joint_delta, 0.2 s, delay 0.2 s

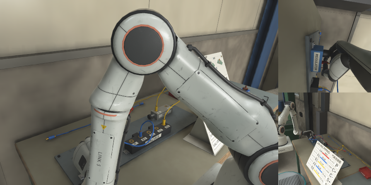R joints -45 44 128 101 -90 -44, 543 112 64, 40 -80 -44, 92 33 23, 0, tips 19 52 153, 26 80 156, 9 62 92, -14 59 82, -31 59 74. Torso joints 579. Base. Camera 3 441 627, 66 -63 -42, -67 -74 5

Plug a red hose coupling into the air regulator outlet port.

R495528479517478473500t508522488i504479487m500502497r499502497l500500499 B500500500
